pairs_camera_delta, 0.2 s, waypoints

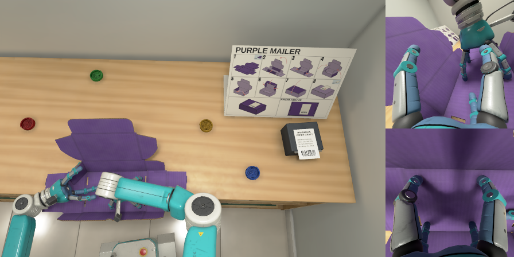R -244 237 989, -1 32 95, -73 -65 21, 126, tips 0 -70 123, 70 0 123, 0 70 123, -71 0 123. L -363 178 941, 90 -39 16, 41 69 -59, 126, tips 0 74 122, 74 0 122, 0 -82 118, -70 0 124. Base. Camera 1845, 1 -34 -94

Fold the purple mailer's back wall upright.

R: position x=+1 y=+4 z=+8 rotation rx=-1.2 ry=+0.2 rz=-0.7 grip=-2 thumb thumb_x=+0 thumb_y=+2 thumb_z=+1 index index_x=+0 index_y=+0 index_z=+1 middle middle_x=+0 middle_y=-1 middle_z=+0 ring ring_x=+4 ring_y=+0 ring_z=+1 | L: position x=+4 y=+0 z=-2 rotation rx=+0.9 ry=+0.2 rz=+1.0 grip=-1 thumb thumb_x=+0 thumb_y=+0 thumb_z=+0 index index_x=+0 index_y=+0 index_z=+0 middle middle_x=+0 middle_y=+28 middle_z=+10 ring ring_x=-5 ring_y=+0 ring_z=-2 | base forward=+0 left=+0 turn_left=+0.0
